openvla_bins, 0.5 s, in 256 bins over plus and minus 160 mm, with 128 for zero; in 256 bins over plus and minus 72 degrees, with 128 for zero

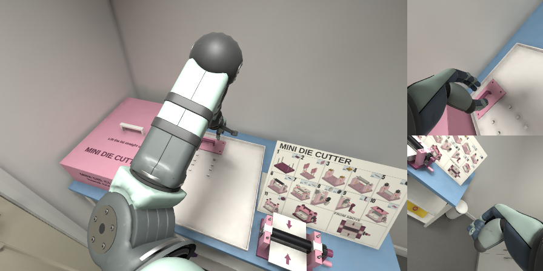R 516 512 214, 0 70 71, 55 -59 58, 0, tips 18 37 68, 15 38 104, 5 37 62, -9 34 56. L 69 -4 801, 0 69 72, -33 68 -65, 28, tips 13 -19 104, 20 -60 105, 5 -60 105, -9 -34 56. Base. Head 54 46. Camera 754, 0 -70 -72

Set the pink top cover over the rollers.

128 128 128 128 128 128 0 128 128 128 128 128 128 128 128 128 128 128 128 114 125 168 128 128 128 89 128 128 128 128 128 128 128 128 128 128 128 128 128 128 128 128 128
